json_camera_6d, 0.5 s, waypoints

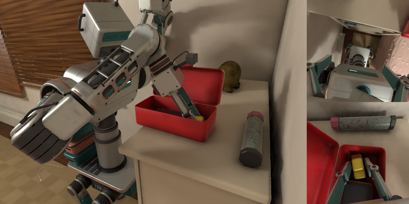R 126 55 547, 55 81 19, -25 38 -89, 43. L -5 -281 845, 4 92 38, -49 36 -80, 144. Camera 635, -5 -92 -38
{"right": {"position": [0.126, 0.055, 0.547], "rotation": [0.796, -0.443, -0.413, -0.250, 0.381, -0.890], "gripper": 0.043}, "left": {"position": [-0.005, -0.281, 0.845], "rotation": [0.872, 0.151, -0.465, -0.487, 0.356, -0.798], "gripper": 0.144}}

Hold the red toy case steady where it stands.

{"right": {"position": [0.125, 0.039, 0.541], "rotation": [0.795, -0.443, -0.413, -0.250, 0.381, -0.890], "gripper": 0.048}, "left": {"position": [-0.005, -0.281, 0.845], "rotation": [0.872, 0.152, -0.465, -0.487, 0.356, -0.798], "gripper": 0.144}}
